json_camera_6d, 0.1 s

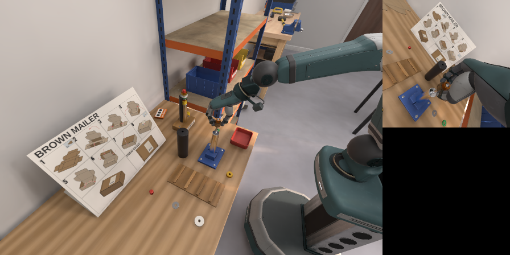R 102 -20 661, -3 72 70, -98 -17 13, 18, tips 16 29 124, 24 62 125, 6 61 125. Base. Camera 1440, 3 -72 -70
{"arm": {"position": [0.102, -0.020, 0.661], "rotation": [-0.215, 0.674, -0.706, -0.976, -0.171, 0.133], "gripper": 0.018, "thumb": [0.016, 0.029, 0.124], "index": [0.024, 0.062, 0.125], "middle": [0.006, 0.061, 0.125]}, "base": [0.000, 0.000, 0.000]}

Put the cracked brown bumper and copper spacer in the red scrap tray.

{"arm": {"position": [0.106, -0.052, 0.633], "rotation": [-0.215, 0.675, -0.706, -0.976, -0.171, 0.133], "gripper": 0.003, "thumb": [0.016, 0.036, 0.122], "index": [0.023, 0.058, 0.124], "middle": [0.006, 0.056, 0.123]}, "base": [0.000, 0.000, 0.000]}
